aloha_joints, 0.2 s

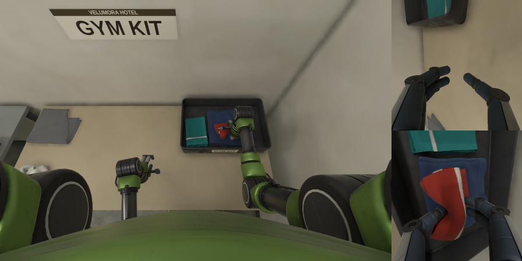R joints 0 5 85 3 -103 -1, 530 -202 146, 45 7 -89, 89 0 45, 28, tips 0 -23 145, 12 22 146, -12 22 146. L joints 11 -34 121 3 -90 -13, 322 235 182, 61 -7 -79, -79 -1 -61, 25, tips 0 21 145, 12 -20 146, -12 -20 146. Torso joints 844. Base. Head 0 64. Camera 94 0 1028, 44 0 -90, 0 -100 0
[0.187, -0.590, 2.120, 0.050, -1.578, -0.227, 0.19, 0.000, 0.021, 0.145, 0.012, -0.020, 0.146, -0.012, -0.020, 0.146, -0.007, 0.089, 1.480, 0.058, -1.804, -0.026, 0.22, 0.000, -0.023, 0.145, 0.012, 0.022, 0.146, -0.012, 0.022, 0.146, 0.844, 0.000, 0.000, 0.000, -0.001, 1.117]

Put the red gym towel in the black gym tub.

[0.187, -0.590, 2.119, 0.050, -1.579, -0.227, 0.19, 0.000, 0.021, 0.146, 0.012, -0.020, 0.146, -0.012, -0.021, 0.146, 0.029, -0.035, 1.691, 0.051, -1.793, -0.064, 0.21, 0.000, -0.022, 0.145, 0.012, 0.021, 0.147, -0.012, 0.021, 0.146, 0.844, 0.000, 0.000, 0.000, -0.002, 1.117]
